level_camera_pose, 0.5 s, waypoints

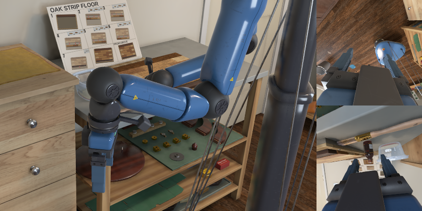R -42 752 1609, -45 53 72, -85 1 -53, 66. L -85 618 860, 0 100 0, 7 0 100, 94. Base. Camera 1626, 3 45 89, 100 -7 0
R490688652455553572415501447066 L479654465500600500507500600094 B500500500

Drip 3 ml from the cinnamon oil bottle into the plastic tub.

R482701664455553572415500447055
